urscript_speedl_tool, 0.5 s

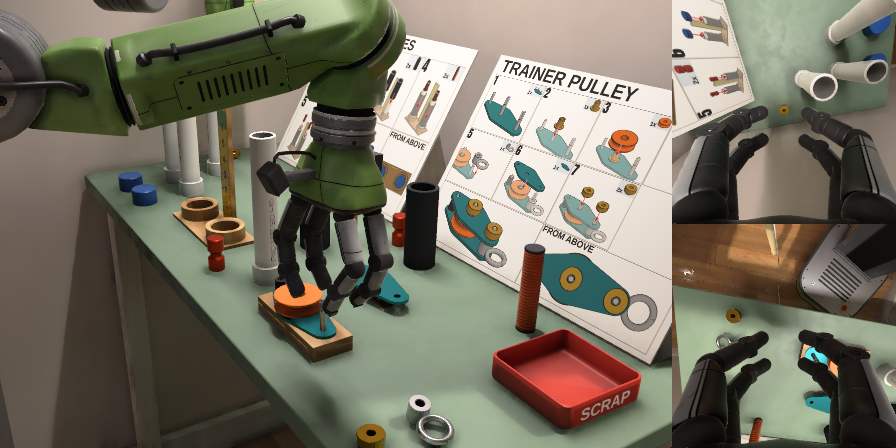R -8 340 638, -9 99 -8, -68 -1 73, 33, tips 18 -24 146, 18 24 146, -18 24 147, -18 -24 146. L -195 262 1387, 1 100 -4, -95 0 -31, 36, tips 18 26 147, 18 -26 147, -18 -26 147, -18 26 147. Base. Camera 455, 0 39 92, 100 0 0

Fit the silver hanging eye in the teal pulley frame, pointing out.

speedl(in_tool([-0.035, -0.167, 0.066, 0.13, -0.01, -1.27]), a=5) # right
rq_move(189) # right
set_thumb([0.000, 0.000, 0.000]) # right
set_index([0.000, 0.000, 0.000]) # right
set_middle([0.000, 0.000, 0.000]) # right
set_ring([0.000, 0.000, 0.000]) # right
speedl(in_tool([0.000, 0.000, 0.000, 0.00, 0.00, 0.00]), a=5) # left
rq_move(182) # left
set_thumb([0.000, 0.000, 0.000]) # left
set_index([0.000, 0.000, 0.000]) # left
set_middle([0.000, 0.000, 0.000]) # left
set_ring([0.000, 0.000, 0.000]) # left
set_base([0.000, 0.000, 0.000])
